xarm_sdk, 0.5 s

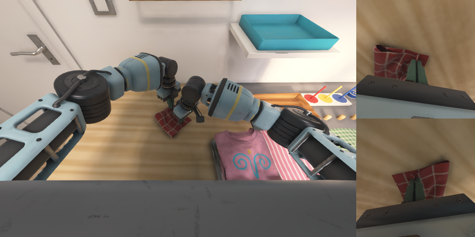R 517 -14 26, 4 19 -98, -71 70 11, 3. L 608 36 28, -11 -6 -99, 71 -70 -4, 2. Base. Head 0 55. Camera 171 0 533, 57 0 -82, 0 -100 0
right.set_servo_cartesian([516.8, -14.3, 25.5, 173.8, 9.6, -135.6])
right.set_gripper_position(19)
left.set_servo_cartesian([608.2, 35.9, 27.8, -177.9, 6.6, 45.6])
left.set_gripper_position(18)
base.move(0.0, 0.0, 0.0)
head.move(0.0, 55.0)

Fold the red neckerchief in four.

right.set_servo_cartesian([519.9, -19.3, 27.6, 173.8, 9.6, -135.6])
right.set_gripper_position(244)
left.set_servo_cartesian([613.7, 33.7, 27.8, -179.3, 5.8, 45.9])
left.set_gripper_position(180)
base.move(-0.1, 0.1, 0.0)
